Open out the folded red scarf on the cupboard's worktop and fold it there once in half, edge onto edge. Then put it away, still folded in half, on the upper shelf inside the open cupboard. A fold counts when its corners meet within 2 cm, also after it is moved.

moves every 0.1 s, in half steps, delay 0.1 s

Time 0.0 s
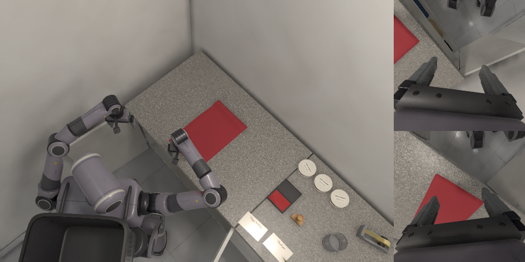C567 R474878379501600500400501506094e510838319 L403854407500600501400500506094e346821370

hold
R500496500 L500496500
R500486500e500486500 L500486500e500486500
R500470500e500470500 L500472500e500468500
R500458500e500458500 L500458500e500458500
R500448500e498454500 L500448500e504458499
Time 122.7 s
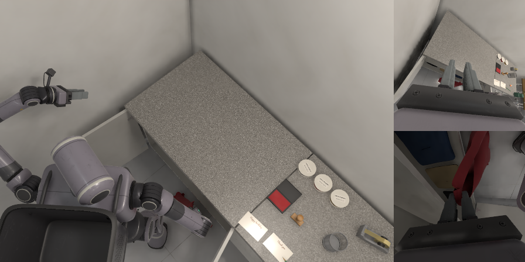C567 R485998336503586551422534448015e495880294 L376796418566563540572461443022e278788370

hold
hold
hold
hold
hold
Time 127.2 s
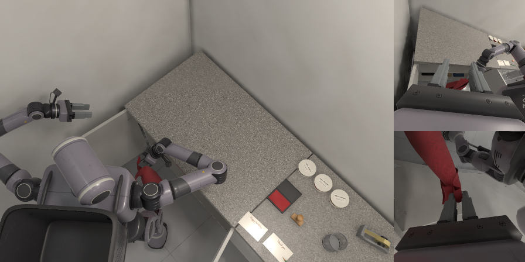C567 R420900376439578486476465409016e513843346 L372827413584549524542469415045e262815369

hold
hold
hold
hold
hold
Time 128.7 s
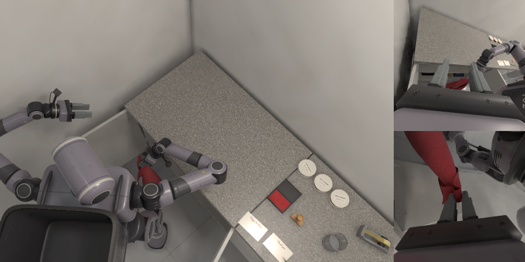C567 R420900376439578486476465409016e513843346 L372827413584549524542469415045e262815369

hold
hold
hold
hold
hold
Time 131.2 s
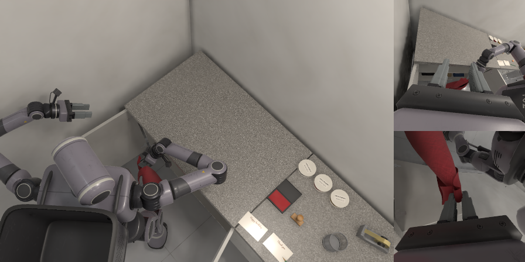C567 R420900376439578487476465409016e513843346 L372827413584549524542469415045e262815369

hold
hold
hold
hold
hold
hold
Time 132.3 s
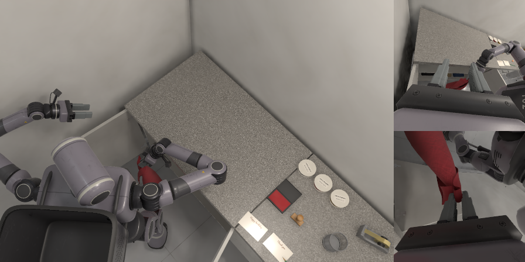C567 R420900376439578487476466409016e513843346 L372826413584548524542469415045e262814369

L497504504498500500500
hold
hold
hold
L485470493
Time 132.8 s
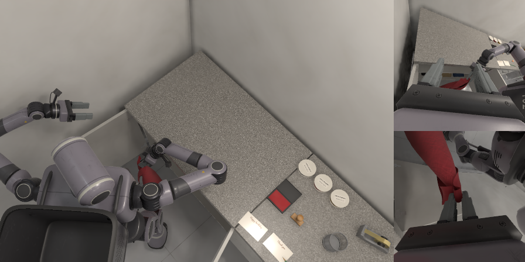C567 R420900376439578487476466409016e513843346 L372826413584549524542469415066e262815369

L476438485
L496500501
hold
R498500502
hold
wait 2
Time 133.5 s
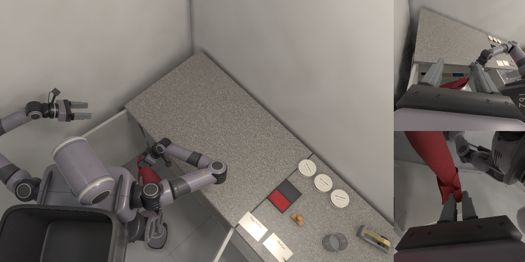C567 R420901376439578486476465409016e513844346 L372825413584549524542469415066e262814368

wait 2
L479460490
L465418481
L471396482
L491394492495498503500
L510394502491494506500
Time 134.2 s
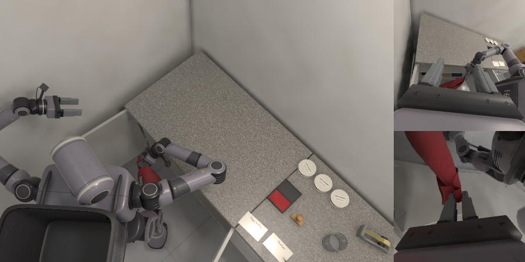C567 R419901376439578486476465409016e513844346 L366807410584549524543469415066e261811366

L517402507491490506500e544432516
L511438504493492503500
hold
hold
L500502502500500500500
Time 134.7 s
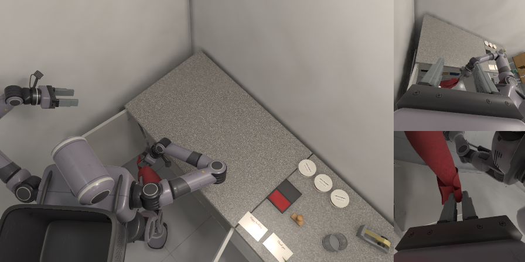C567 R419901376439578486476465409016e513844346 L368791410581553526548465420066e269799369

hold
hold
hold
hold
hold
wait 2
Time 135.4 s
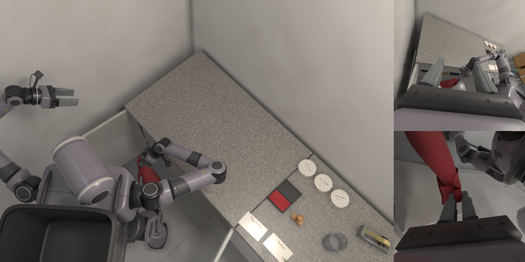C567 R419901376439578486476465409016e513844346 L369791411581553526548465420066e269799369

hold
hold
hold
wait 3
R501464514512490500500
R503428529524480500500
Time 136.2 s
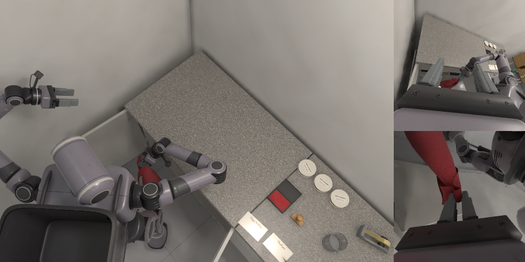C567 R419898377439578487479469407016e513843346 L369791411581553526548465420066e269799369

R504412533528476501500
R502414531529476499500
R502414531529476499500
R502414531529478499500
R503414529531478500500
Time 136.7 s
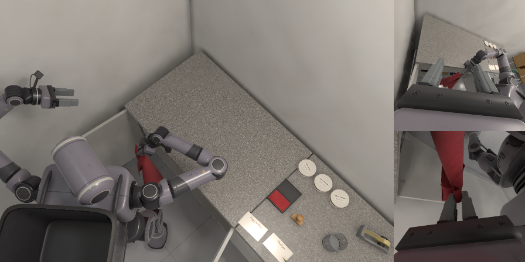C567 R420876385442581495498492400016e513837348 L369791411581553526548465420066e269799369

R503414527531478498500e496464513
R504414525531480496500
R502412521531482496500
R503410519531482496500
R503412517532482494500
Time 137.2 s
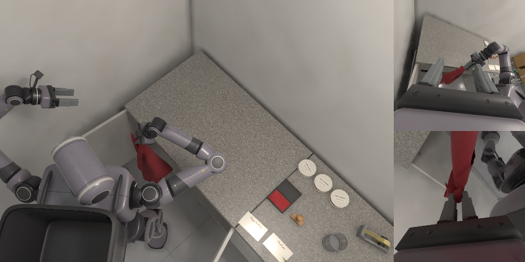C567 R421853391445583509517522404016e512828351 L369791411581553526548465420066e269799369

R503416515532482494500
R502418513532484494500
R502420511534486494500e491462504
R502422509534486492500
R502422509534486492500
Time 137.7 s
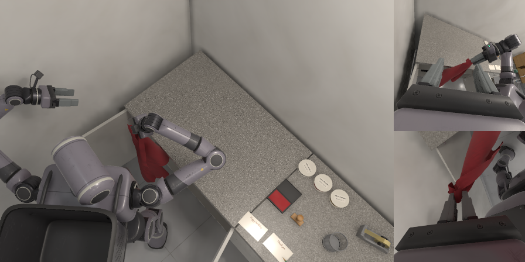C567 R422830394448581526533547418015e510820354 L369791411581553526548465420066e269799369

R500424510534488492500
R500424510534490492500
R501424508534490490500
R501424506534490490500
R503422507534492490500e488464498
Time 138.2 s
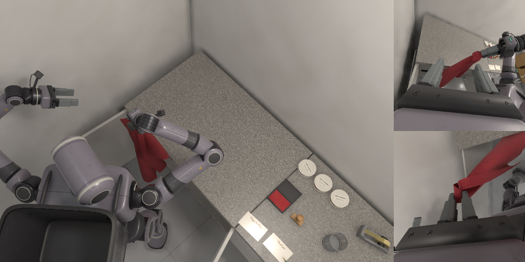C567 R422809396451574546546567441015e506811356 L369791411581553526548465420066e269799369

R502420509535494488500e486460497
R502416509535494488500e484460499
R502412509535496486500
R504408509535498486500
R504404509535500486500
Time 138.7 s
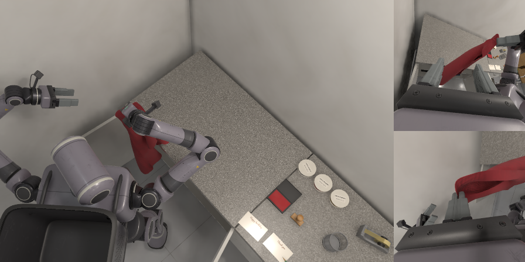C567 R423787397457562566557575467002e502801356 L369791411581553526548465420066e269799369

R506398511535502486500
R506394511535504486500
R506392511535504486500e472452489
R508392512533506486500e470452484
R508392512533506486500e468456486
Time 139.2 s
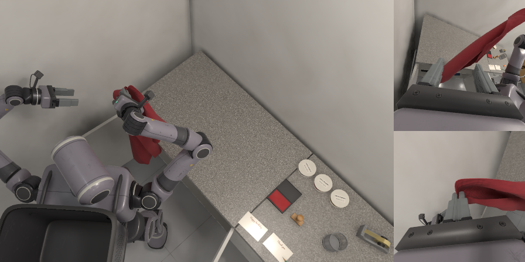C567 R425759400466544583567574489002e494788356 L369791411581553526548465420066e269799369

R510392514533506486500e468460486
R510392514533508486500e468460486
R514392515533510486500e466462486
R513394517533510486500e466466486
R519396520532512483500e466468486
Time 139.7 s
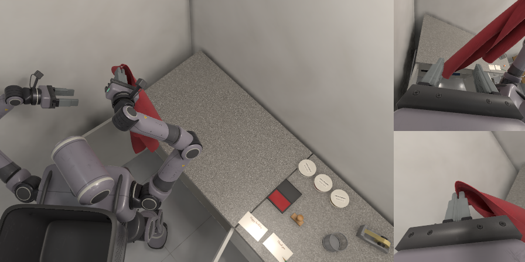C567 R428730403478521595576565504002e485777352 L369791410581553526548465420066e269799369

R524402525530516483500e466470486
R535412533530518483500
R547424543525518484500
R557442553521518486500
R561456556518516489500
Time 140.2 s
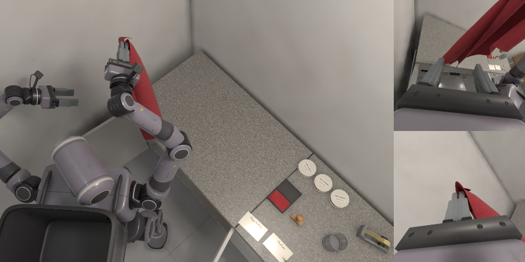C567 R438706412494499600586551505002e476769349 L369791411581553526548465420066e269799369

R556468551514512492500
R545476541511510494500
R524488523
R507496507502502498500
hold
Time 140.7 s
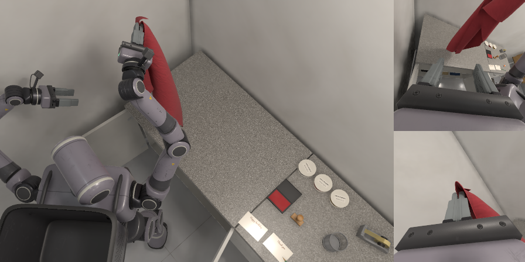C567 R449700422504490599589545502002e475770352 L369791411581553526548465420066e269799369

hold
hold
hold
R498500498
hold
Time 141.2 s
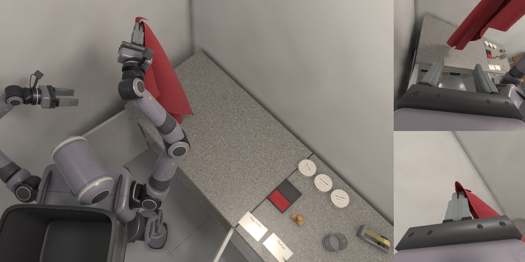C567 R449700422504490599589545501002e474770352 L369791411581553526548465420066e269799369

hold
hold
hold
hold
hold
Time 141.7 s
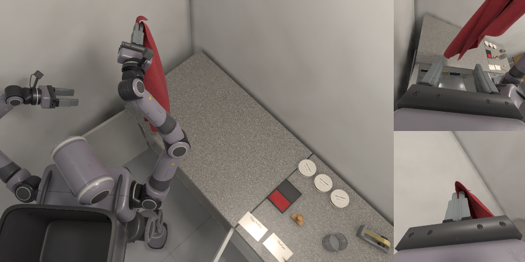C567 R449700422503490599589546502002e475770351 L369791411581553526548465420066e269799369

hold
hold
hold
hold
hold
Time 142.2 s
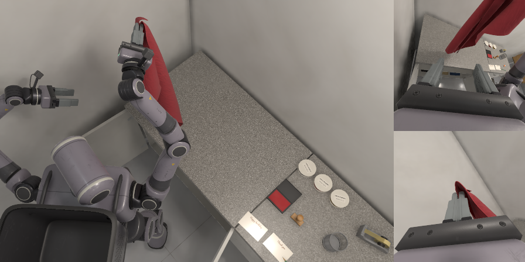C567 R449700422504490599589546502002e475770351 L369791411581553526548465420066e269799369

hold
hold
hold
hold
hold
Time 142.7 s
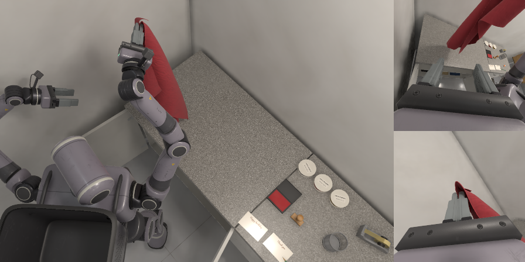C567 R449700422504490599589546501002e475770351 L369791411581553526548465420066e269799369

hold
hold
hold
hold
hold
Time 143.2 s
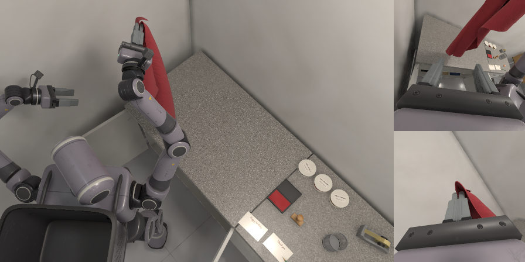C567 R449700422504490599589546502002e475770351 L369791411581553526548465420066e269799369

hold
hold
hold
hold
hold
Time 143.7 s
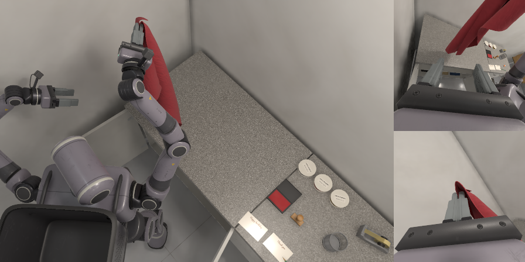C567 R449700422504490599589546502002e475770351 L369791411581553526548465420066e269799369

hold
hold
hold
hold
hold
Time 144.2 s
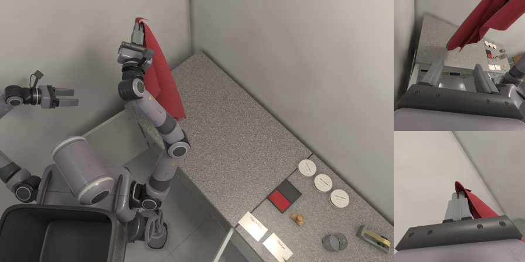C567 R449700422504490599589546502002e475770351 L369791411581553526548465420066e269799369

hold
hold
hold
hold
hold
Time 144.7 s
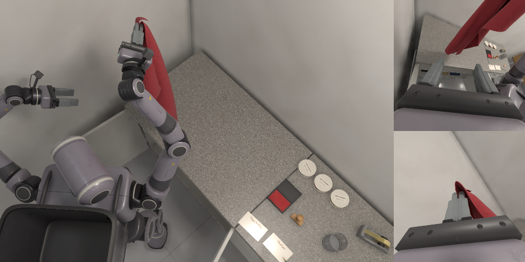C567 R449700422504490599589546502002e475770351 L369791411581553526548465420066e269799369

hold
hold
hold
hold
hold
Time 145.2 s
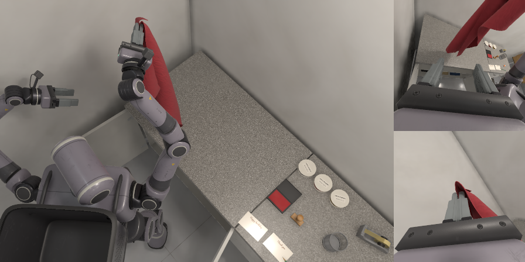C567 R449700422504490599589546502002e475770351 L369791411581553526548465420066e269799369

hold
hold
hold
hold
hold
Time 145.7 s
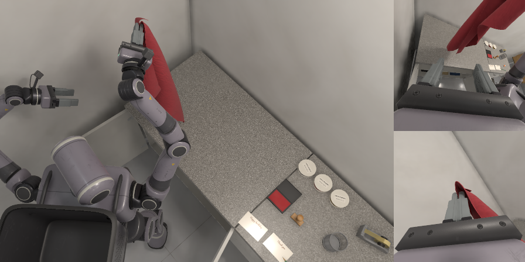C567 R449700422504490599589546502002e475770351 L369791411581553526548465420066e269799369

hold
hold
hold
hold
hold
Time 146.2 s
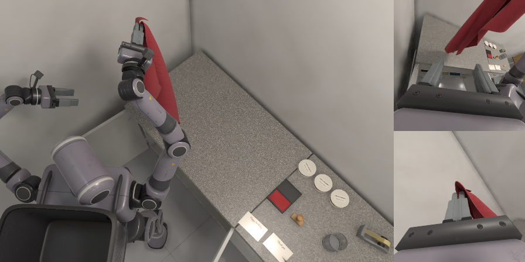C567 R449700422504490599589546502002e475770351 L369791411581553526548465420066e269799369

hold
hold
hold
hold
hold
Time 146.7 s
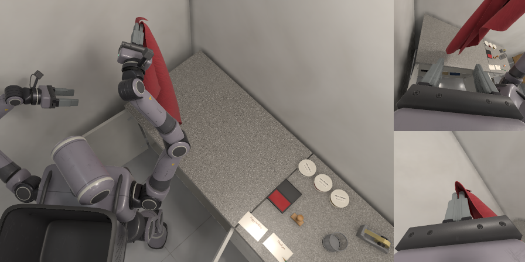C567 R449700422504490599589546502002e475770351 L369791411581553526548465420066e269799369

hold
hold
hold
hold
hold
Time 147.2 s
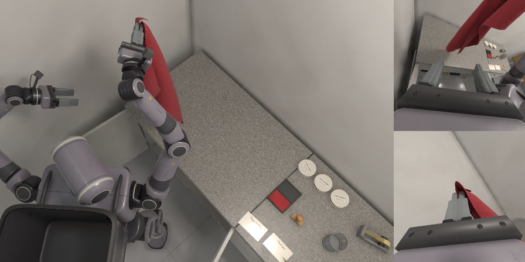C567 R449700422504490599589546502002e475770351 L369791411581553526548465420066e269799369

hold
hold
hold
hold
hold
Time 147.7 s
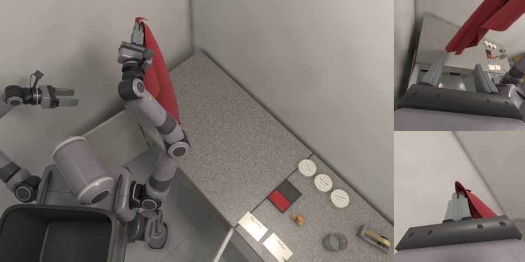C567 R449700422504490599589546502002e475770351 L369791411581553526548465420066e269799369

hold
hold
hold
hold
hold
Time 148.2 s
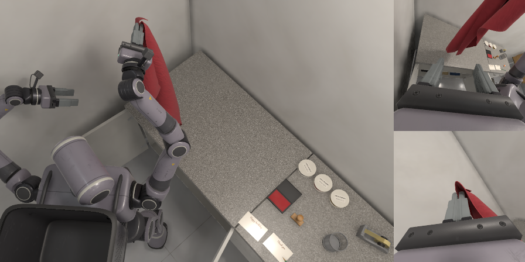C567 R449700422504490599589546502002e475770351 L369791411581553526548465420066e269799369

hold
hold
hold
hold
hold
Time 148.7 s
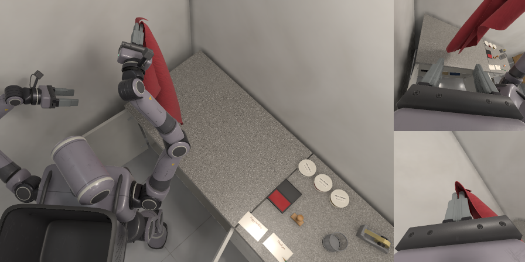C567 R449700422504490599589546502002e475770351 L369791411581553526548465420066e269799369

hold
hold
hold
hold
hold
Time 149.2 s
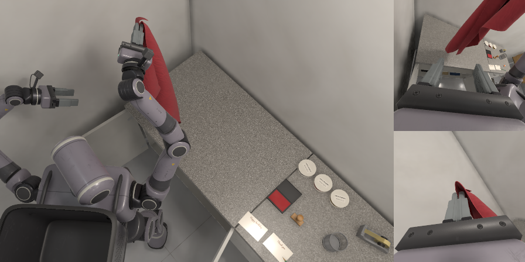C567 R449700422504490599589546502002e475770351 L369791411581553526548465420066e269799369

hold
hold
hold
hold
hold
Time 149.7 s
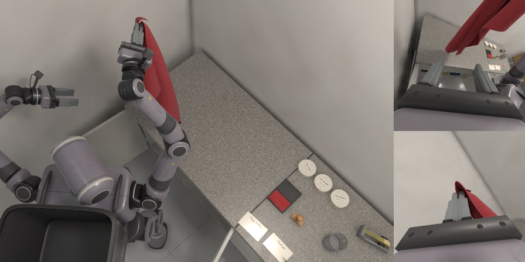C567 R449700422504490599589546502002e475770351 L369791411581553526548465420066e269799369

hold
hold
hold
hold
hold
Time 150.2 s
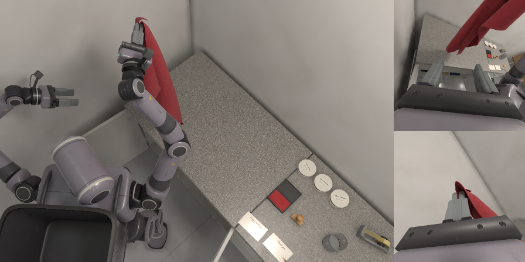C567 R449700422504490599589546502002e475770351 L369791411581553526548465420066e269799369

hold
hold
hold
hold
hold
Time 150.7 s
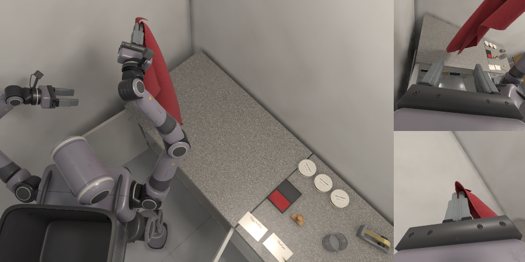C567 R449700422504490599589546502002e475770351 L369791411581553526548465420066e269799369

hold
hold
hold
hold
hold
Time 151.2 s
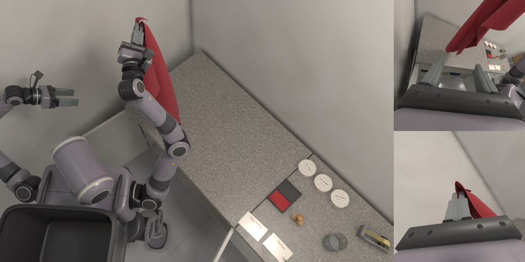C567 R449700422504490599589546502002e475770351 L369791411581553526548465420066e269799369

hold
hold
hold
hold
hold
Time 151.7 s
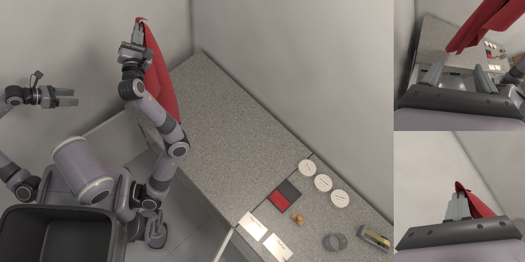C567 R449700422504490599589546502002e475770351 L369791411581553526548465420066e269799369

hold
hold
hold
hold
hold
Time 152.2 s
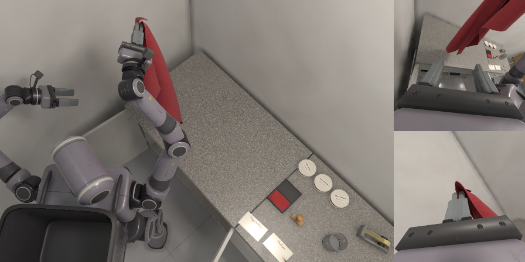C567 R449700422504490599589546502002e475770351 L369791411581553526548465420066e269799369

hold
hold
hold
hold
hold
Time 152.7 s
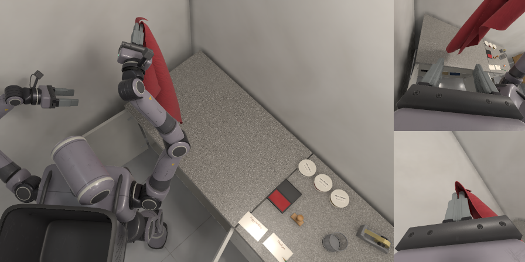C567 R449700422504490599589546502002e475770351 L369791411581553526548465420066e269799369

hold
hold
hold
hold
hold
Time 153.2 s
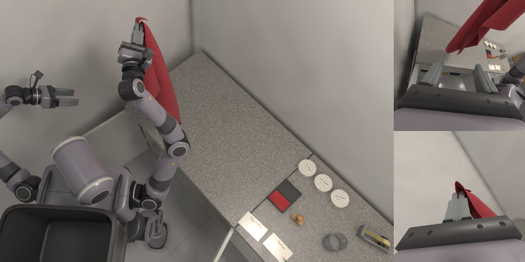C567 R449700422504490599589546502002e475770351 L369791411581553526548465420066e269799369

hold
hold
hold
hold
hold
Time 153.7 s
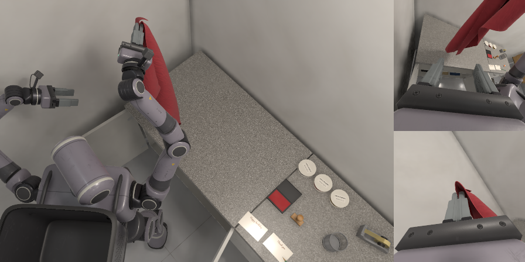C567 R449700422504490599589546502002e475770351 L369791411581553526548465420066e269799369

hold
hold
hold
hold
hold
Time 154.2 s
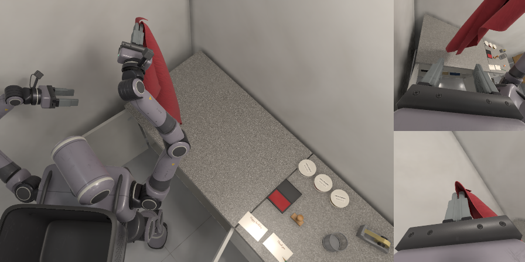C567 R449700422504490599589546502002e475770351 L369791411581553526548465420066e269799369

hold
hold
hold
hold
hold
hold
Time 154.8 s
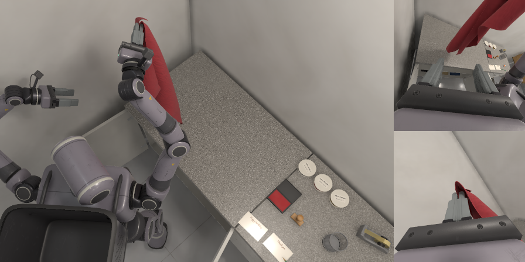C567 R449700422504490599589546502002e475770351 L369791411581553526548465420066e269799369

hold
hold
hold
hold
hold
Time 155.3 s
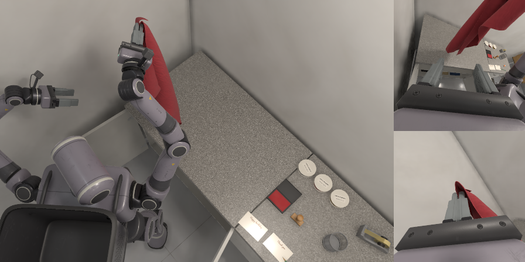C567 R449700422504490599589546502002e475770351 L369791411581553526548465420066e269799369

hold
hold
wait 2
R498502498 L527492519505500515500
R498504498 L556486541509502530500
R506508501 L576484551510504536500
